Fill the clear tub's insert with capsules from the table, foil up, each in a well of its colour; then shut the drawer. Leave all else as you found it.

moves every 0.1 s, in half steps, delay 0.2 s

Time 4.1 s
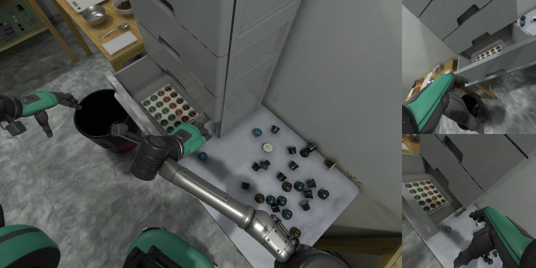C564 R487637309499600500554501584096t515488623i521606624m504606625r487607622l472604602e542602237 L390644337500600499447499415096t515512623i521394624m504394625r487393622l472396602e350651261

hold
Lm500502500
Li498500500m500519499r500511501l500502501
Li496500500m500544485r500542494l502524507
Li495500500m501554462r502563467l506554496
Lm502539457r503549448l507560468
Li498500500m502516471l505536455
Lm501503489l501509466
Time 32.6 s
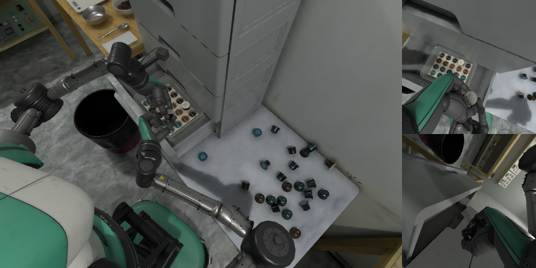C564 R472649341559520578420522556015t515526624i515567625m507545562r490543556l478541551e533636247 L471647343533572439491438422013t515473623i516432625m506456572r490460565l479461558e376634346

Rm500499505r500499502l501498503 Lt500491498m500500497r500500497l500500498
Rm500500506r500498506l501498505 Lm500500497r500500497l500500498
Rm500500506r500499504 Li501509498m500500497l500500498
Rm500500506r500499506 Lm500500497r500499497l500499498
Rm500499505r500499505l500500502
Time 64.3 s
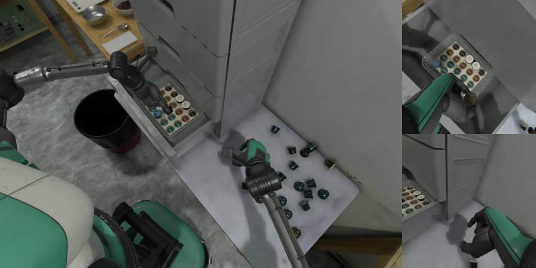C564 R528665313466592519553502585022t515521624i515573625m507543574r490541565l478539559e548614200 L466665359558562447515428433014t515474624i515435625m507455562r490458556l478458551e359614346

R569536483489488466500 L491528539530510516500
R567538481487488466500 L489530539530512516500e515496506
R567538481487488466500 L489530539530510516500
R567538481489488466500 L489530539530510516500
R567538481489486466500 L491530537530510516500
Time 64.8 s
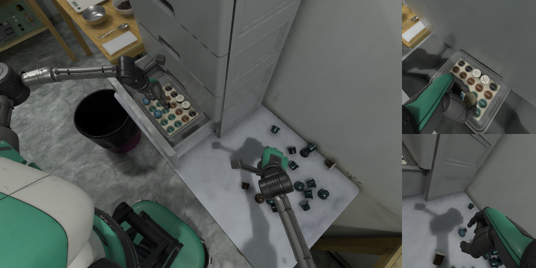C564 R549676307498600504542497591022t515521624i515573625m507543574r490541565l478539559e548614199 L462674371541584463516454413014t515474624i515435625m507455562r490458556l478458551e363614347

R567540481489486466500 L493530539530510516500
R565542481488488468500 L493532539528510516500
R565540481488488468500 L493532539528510516500
R563536482490488468500 L495530538526508516500
R557532484490490470500e501502508 L497526536524508513500
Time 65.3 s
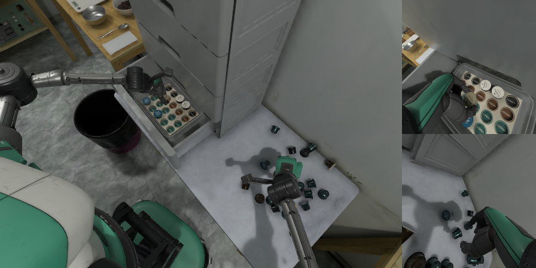C564 R568687301528596494529497596022t515521624i515573625m507543574r490541565l478539559e548616200 L459683383524596484512481403014t515474624i515435625m507455562r490458556l478458551e367616348

R544526486493492477500e501502508 L498520530519506511500
R532520490494494483500 L499514522515504508500
R517512494 L500510512509502505500
R506502499
R500500498500500498500
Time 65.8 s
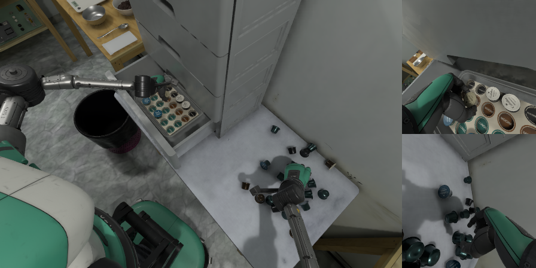C564 R581694298548587490521500598022t515521624i515573625m507543574r490541565l478539559e548617201 L458689391513599501507500400014t515474624i515435625m507455562r490458556l478458551e372618349

Lt502489498i501510498r500499499
hold
R500498500
R502502500 L498500500
R510514497 L497508504
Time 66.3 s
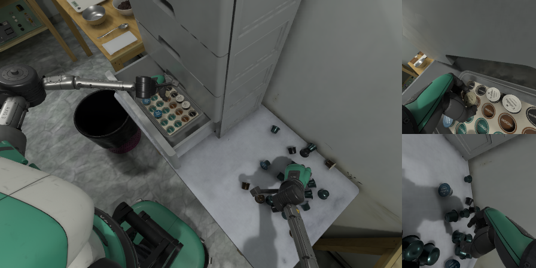C564 R582694297549587490521500598022t515521624i515573625m507543574r490541565l478539559e548618201 L458689392513599501507500400014t516474624i515434625m507455562r490457556l478458551e373618349

R519528495 L497516508
R521534495 L497514506
R521530495 L497508504500498500500
R515524496 L498508502
R510516497t500502500i500499500 L500512500t500492498i501508498
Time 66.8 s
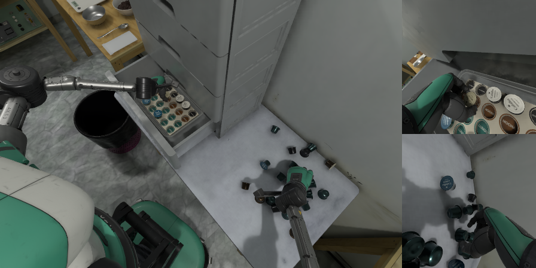C564 R586700297549587490521500598022t515521624i515573625m507543574r490541565l478539559e548619202 L458692393513599501507500400014t516474624i515434625m507455562r490457556l478458551e373619349

R504508499t500508500i500493500 L500512500t500497499i500503499e504498501
Rt500510500i500489500 L500510500t500501500i500499500
Rt500501500i500497500 Lt500501500i500499500
Rt500504499i500497499m500500499 Lt500502500i500498500
Rt501509498i501493498m500500497r500500497l501500497 L500500498t500502500i500498500
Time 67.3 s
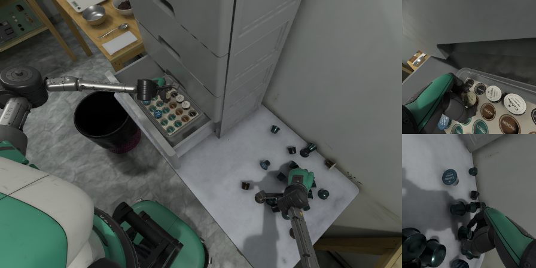C564 R588703296549587490521500598012t515527625i515567625m507543574r490541565l478539559e548621204 L457695393513599501508500400016t516475624i515433625m507455562r490457556l478458551e374620349

R500498500t501511497i501492498 L501498496t500505500i500493500m500501502r500501501l500501501
R500488500i501492498m500500497r500500497 Lt500506500i500493500m500501505r500501502l500500503
R500476500t501510498i502490498m500500497r500500497l501501498 L500494500m500501506r500502506l500501503
R500464498m500500497l501501498 L500488500m499500506r500501504l501502506
R496456501500500502500m500500497r500500497l500500498 L498480500m499500506
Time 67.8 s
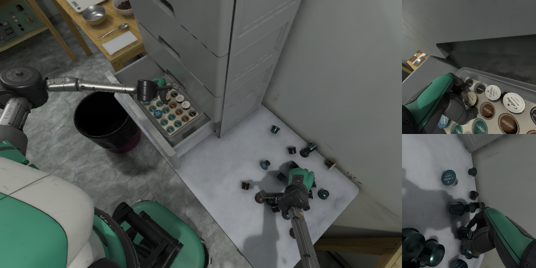C564 R588702296549587490521499598011t515529624i515567625m507543570r490541562l479539556e548620203 L458695393513599501508500400025t516481624i515426625m507456566r490458558l478459553e374620349

R477454509507500505500m500500497l500500498 L498474500m500500505r500500502l500500503
R451460516515502510500t501510497m500500497r500501497l500500498 L498472498498502498500l500500502
R433460521520502513500 L497470490491504493500r500500502
R424454524524502515500m500501498r499501498l500501498 L497468479484508486500r500500502l501500501
R420452525526502516500 L498464473481512479500r500500502l501500501
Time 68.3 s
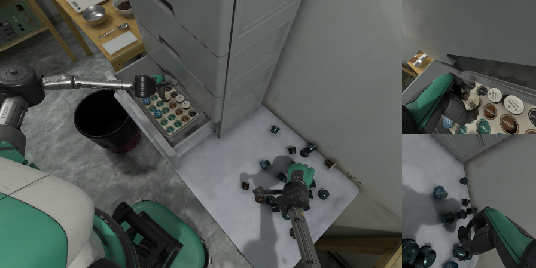C564 R581691299545589496522493597011t515529624i516567625m507543565r491541558l479540553e547617199 L457689392514599500507499400027t516482624i515424625m506456574r490459563l478461559e372618349

R420454525526504516500e498494488 L498460471477514475500r500500502
R420454527526504516500m500501499r500501499l500501499e499494494 L500458472475514474500
R420454527526502516500 L502458474473514474500r500500501
R418458527526502516500 L504460472473514474500
R420456527526502516500 L504460472473516474500
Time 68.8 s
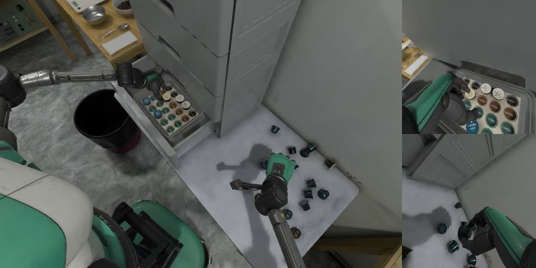C564 R559678307532593517527473593012t515529624i516567625m507545563r490542556l478541551e547616195 L458679384532592478494479402027t516482624i515424625m507456574r490459565l479461560e361615346

R418456527526502516500 L504460472473516474500
R418456527526502516500 L504460474475514474500t499503500i500497500
R420458527526502516500 L504460474475514474500i500496500
R420458527526502516500e504512529 L506462475473514474500
R420456527526502516500e505514535 L506462475473514474500e491498493
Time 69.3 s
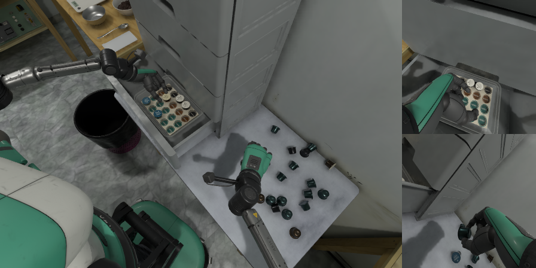C564 R536667315520590539534456583012t515529624i516567625m507545563r490542556l478542551e547619196 L460667376548574453474461412029t515484624i515423625m507456574r490459566l479461560e353613343

R417456529526502516500e502520543 L506462475475516474500
R417458529526502516500 L506460475475516474500
R418458527526504516500 L506464473473514476500
R418458527526504516500 L506464473473514476500
R419460529526502516500e487536567 L506464471473514474500
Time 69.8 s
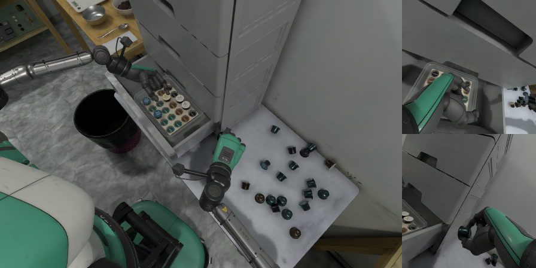C564 R514655324509580560543443570012t515529624i516567625m507545563r490542556l478542551e547624206 L462656368554549431452451427032t515485624i515420625m507456574r490459566l479461560e350613341

R417460529526502516500e482536572 L508464471475514474500
R417460529526502514500e475540577 L508464473475514474500
R417460529526502514500e469542579 L508466471473516474500
R419462529526502516500e461540579 L508466471473516474500
R426462526524502515500e458536573 L510466473477514477500
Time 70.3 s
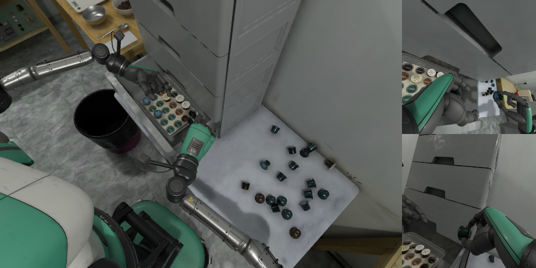C564 R492644332501564577553434554012t515529624i516567625m507545563r490542556l478542551e543634224 L463646360552518417432449447032t515485624i515420625m507456574r490459566l479461560e350616341

R434468523520502513500t502510498i500490497r500501500e457530565 L507470477479512479500e512526502
R449474519517502508500e463522551 L507476479482510483500e510526499
R460482513513502506500e471516536 L504484484486506488500e508520499
R477490507e483508520 L503490492493504493500e504514499
R492496503504500503500e495502507 Le502510498
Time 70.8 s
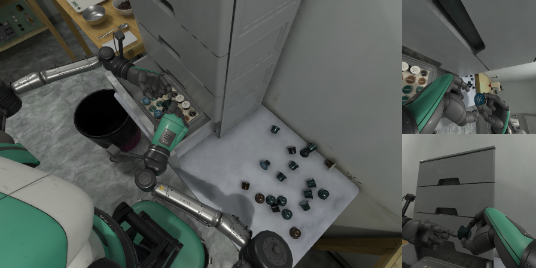C564 R475635339497549587561432540012t516529624i515566625m507545563r490543556l478542551e533642242 L465637353544494410419454464032t515485624i515420625m507456574r490459566l479461560e353621342

hold
hold
hold
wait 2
L508494485t500498500i500502500
L514490470502500500500t501494500i501506500m500500499r500500499l500500499e497508495
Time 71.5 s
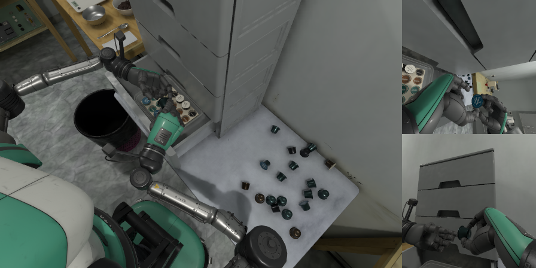C564 R472634340496545589563432538012t516529624i515566625m507545563r490543556l478542551e531643245 L465636353542490410417456466032t515485624i515420625m507456574r490459566l479461560e354624342

L517490468t500498500i500502500m500500501r500500501l500500499e497512495
Rt500510497 L514494474t500497500i500503500m500501500r500501500e498508498
L508496483502500500500t500493499i500507499m500500498r500500498l500500498e498506498
L505496491t500496500i500505500m499500500r500500501l500500501e498506498
Lt500493500i500508500m500500501r500500501
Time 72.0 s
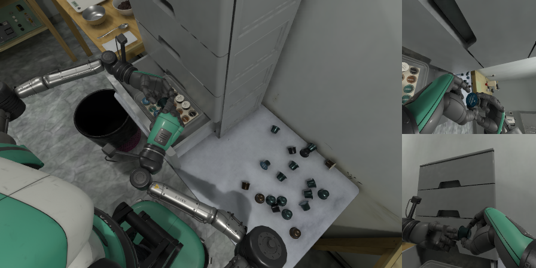C564 R472634340496545589563432538012t516529624i515566625m507545563r490543556l478542551e531644245 L469634347542491410417456466026t515482624i515424625m507456574r490460566l478461559e353625341

Rt500508498i501493498 Lt500491501i500509501
Rt500503500i500498500 L500498498t500498500i500503499l501500500
Rt500499500i500501500 Lt500495499i501506498m500500498r500500498l501500498
Rt500499500i500501500 Lt501492497i502510496m500500497r500500497l501500497
Rt500498500i500502500 Lm500500497r500500497
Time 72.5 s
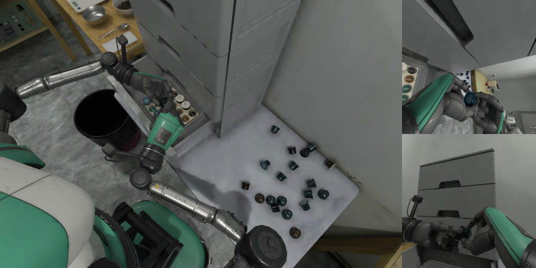C564 R472634340496545589563432538012t516529624i515566625m507545563r490543556l478542551e531644245 L469634345542491410417456466015t515474625i515431626m507457574r490460566l478461560e353626341

Rt500498500i500502500 Lt501490498i501510498m500500497r500500497l501500497
Rt500496500i500504500 Lm500500497r500500497
Rt500495500i500503500m500499504r500500503l500499501 Lm500500497r500500497l500500498
Rm500498507r500498506l500498505 Lm500500497r500500497l500500498
Ri500501500m500498508r500499504l500499504
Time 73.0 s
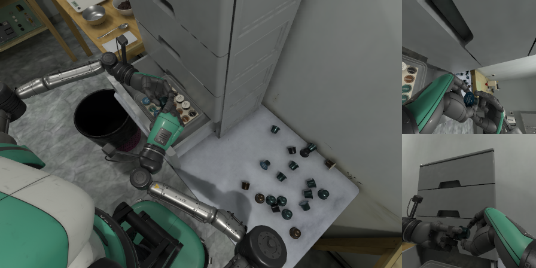C564 R472634340496545589563432538018t515525624i515570625m507545563r490543556l478542551e531644245 L469634345542491410417456466013t515473624i516434625m507456569r490460561l479461556e353626341

Rm499500506r500498505l501499506 Lm500500497r500499497l500499498
Rm499501504
Rr500498503l501499504
Rr500500502 Lm500499498r499499499l500499499
R500498498r500500502l500500501 L500500502
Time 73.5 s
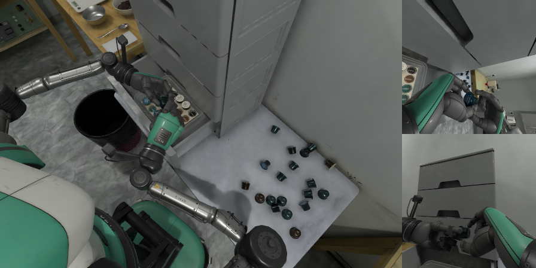C564 R472634340496545589563432538022t515521624i515573625m506543573r490541563l479539558e531644245 L469634345542491410417456466013t515473624i515434625m507456565r490459557l479460552e353626341

R501496492 L497500508
R500492486m500500501 L492500513r500498499l500499499
R501486476 L489500525e503512496
R506486469 L485504532502500500500e506520497
R530504472496502501500 L486512528510506497500e514524500
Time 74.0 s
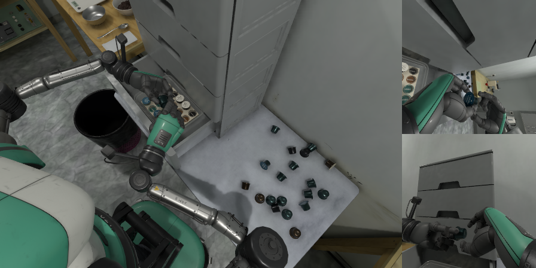C564 R472633338496545589563432538022t515521624i515573625m506543574r490540566l479539560e531644244 L468634347542491410417456466013t515473624i515434625m507455563r490458556l478458551e353626341

R558524478491504505500 L489520521519512495500
R579536481491506509500 L491524519527518492500
R590540480490508511500e536482416 L491526519532520490500
R592544476488508511500e534472414 L491528521534520491500
R592542474487506508500e530468411 L489530521534520491500
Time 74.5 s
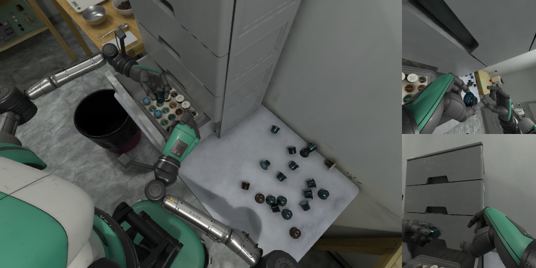C564 R486637331497550586567437539022t515521624i515573625m506543574r490540566l479539560e538642232 L464639354533504406412465468013t515473624i515434625m507455563r490457556l478458551e358631341

R593542472487506508500e522468412 L489530519534520491500
R593540472488508511500e518466416 L489528519531520492500
R593540470488508511500e511462421 L487528518533520492500
R591540468486506510500 L487530518534520491500
R591538466486506510500 L487528518534520491500
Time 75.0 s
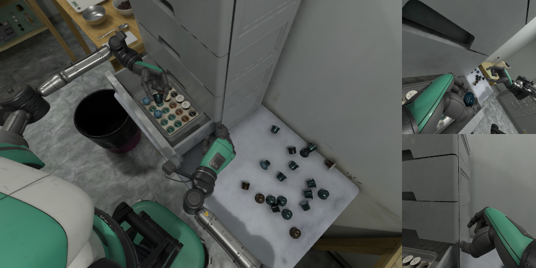C564 R511649324497559581575448541022t515521624i515573625m506543574r490540566l479539560e544634209 L461648360517530406404482477013t515473624i515434625m507455563r490457556l478458551e366632344

R592540464486508510500 L489530519534520491500
R592540464488508511500 L489530519534520491500
R592540464487506508500 L487530518532520490500
R592538464487506508500 L487530518531520492500
R592538464486508510500 L488530516533520492500
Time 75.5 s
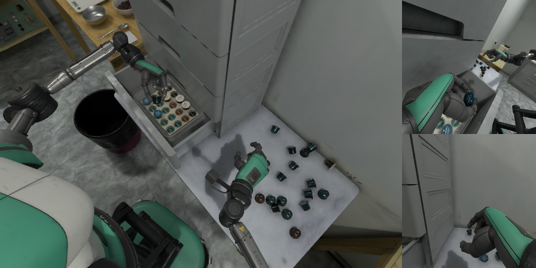C564 R535660314495567574582460541022t515521624i515573625m506543574r490540566l479539560e544624190 L457658365504557418400496492013t515473624i515434625m507455563r490457556l478458551e372633346

R592538464486508510500 L488532516534520491500
R592538462486506510500 L488532516534520491500
R592540462488506511500 L487532518534520491500
R590540464489508509500 L487532518534520491500
R592540464487508508500 L489534519534518491500
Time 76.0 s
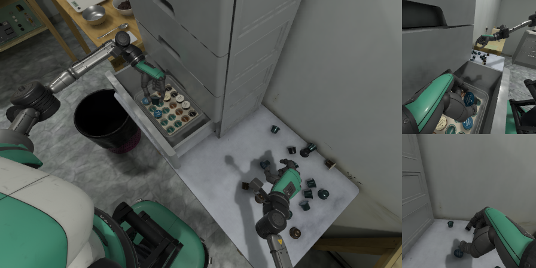C564 R560671304493575566588473540022t515521624i515573625m506543574r490540566l479539560e542618181 L454667371496579439401504511013t515473624i515434625m507455563r490457556l478458551e374633346

R592538464486508510500 L491534519533518492500e492496501
R592538464486508510500 L491534519531520492500e494496501
R592538464487506508500e508500517 L493534521532520490500
R592540464487506508500e509498521 L495534522534520491500
R590538464487508508500 L495534524533520492500
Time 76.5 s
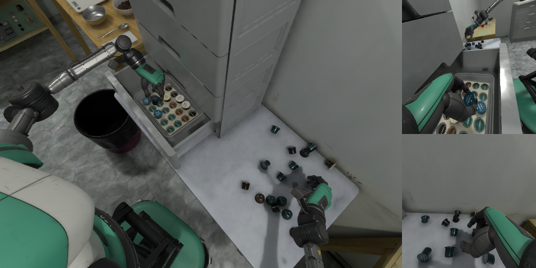C564 R584682293489581557592486537022t515521624i515573625m506543574r490540566l479539560e542617181 L451677377495594466405506530013t515473624i515434625m507455563r490457556l478458551e372632346

R583538467489508509500 L497534524529520492500
R575532470489506509500 L499532522527518494500
R562524476491504507500 L502526518523514495500
R545516482494504503500 L502518514517510496500
R526510489496502501500 L501508508508506497500
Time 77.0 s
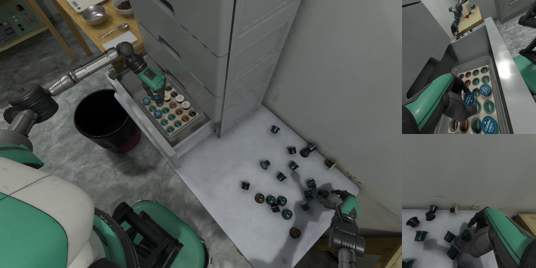C564 R606692284485586549595498532022t515521624i515573625m506543574r490540566l479539560e545618188 L450687384498600494412501548013t515473624i515434625m507455563r490457556l478458551e372634345

L499502504504502499500
hold
R500500500
hold
hold
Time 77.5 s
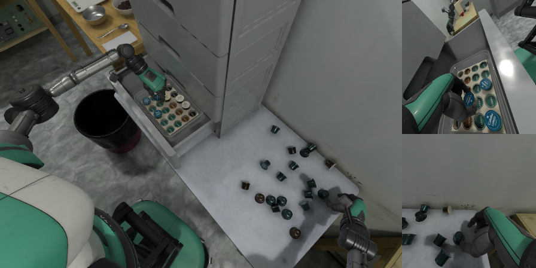C564 R611694282484587547595500531022t515521624i515573625m506543574r490540566l479539560e545619192 L450688386500600500414500551013t515473624i515434625m507455563r490457556l478458551e372634345

R497516508 L499512496507506495500
R494530517 L497522495511512491500
R491536521500502500500 L497520495509512493500
R493530519 L498512498506508497500
R494524513 L498512498
R497516510t499503500i500498500 L500512500t500493498i501507498
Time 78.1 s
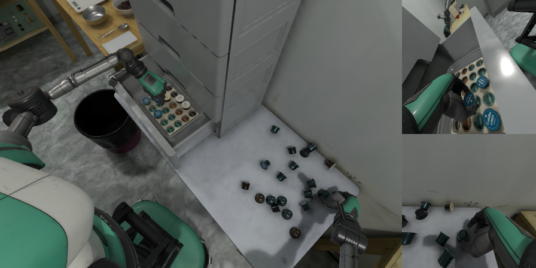C564 R610700286485587548595500531022t515521624i515573625m506543574r490540566l479539560e546622195 L450692386504600506418500557013t515473624i515434625m507455563r490457556l478458551e370636344

R497508506t499508500i500492500 L500512500t500497500i500502500
Rt500505500i500494500 L500510500t500501500i500499500
Rt501505499i501495499m500500499r500500499l500500499 Lt500501500i500499500
Rt501509498i501492498m500500497r500500497l500500497 Lt500502500i500499500
Rt501511497i501490497l501500497 L498500500t500502500i500498500
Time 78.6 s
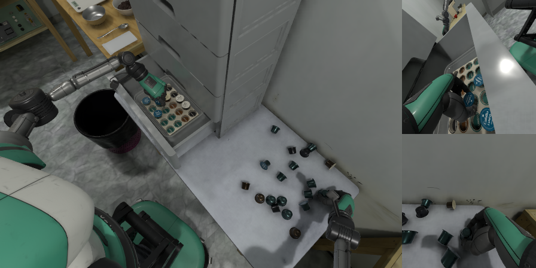C564 R609703288485587548595500530014t515527624i515568625m506543574r490540566l479539560e546624198 L450695386504600506418500557016t515474624i515432625m507455563r490457556l478458551e370637344

R500496498m500500497r500500497 Lt500506500i500494500m500500502r500501501l500501501
R500488500m500500497r500500497l501501497 L498498502t500506500i500494500m500501506r500501502
R502476500i501491498m500500497r500500497 L500494500t500505500m500502507r500502506l500501504
R502464500m500500497r500500497l500500498 L500488500i500498500m500501507r500501504l501503505
R496456501500500502500m500500497r500500497l500500498 L500480500m499500505l501502505
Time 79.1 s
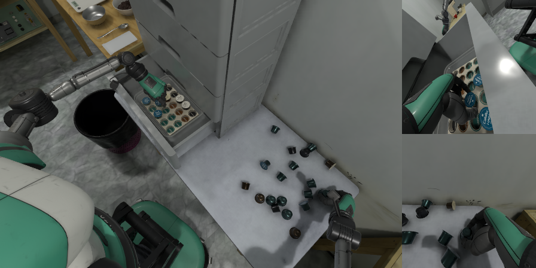C564 R609702288485587548595500530011t515529624i515566625m506544569r490540561l479540555e546624197 L450695386504600507418500557024t515480624i515426625m507456567r490458557l478459552e370637344

R475454505493498509500 L498474500r500502503l501501504
R454456510485498518500t500509498m500500497r500501498l500501498 L501470496500500498500m500499502r500502503
R437456518480498528500e504474503 L513468476503502492500r500501503
R424458524478496531500 L527466451508504487500l500500501
R416462527478496531500m500501498r499501499l500501499 L538460432511504481500r500499501
